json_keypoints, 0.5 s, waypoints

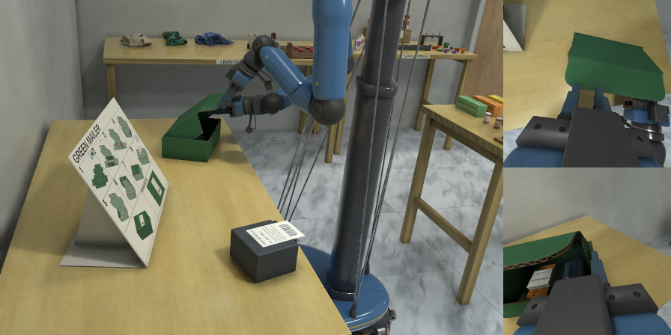R 435 -127 112, 98 -2 -21, -2 -100 -2, 17. L 366 41 196, 53 0 -85, 0 -100 0, 30. Base. Camera 128 1591 671, 8 -91 -41, -99 -11 6
{"right": {"points": [317.6, -124.5, 136.3, 435.5, -108.1, 112.0, 434.6, -145.5, 111.2]}, "left": {"points": [302.2, 40.9, 297.4, 366.2, 16.1, 195.8, 366.1, 65.8, 195.8]}, "base": [0.0, 0.0, 0.000]}

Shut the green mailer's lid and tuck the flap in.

{"right": {"points": [314.8, -122.1, 152.9, 429.5, -105.7, 115.9, 428.1, -145.3, 115.2]}, "left": {"points": [301.8, 40.3, 296.9, 365.7, 15.2, 195.3, 365.6, 65.6, 195.2]}, "base": [0.0, 0.2, 0.000]}
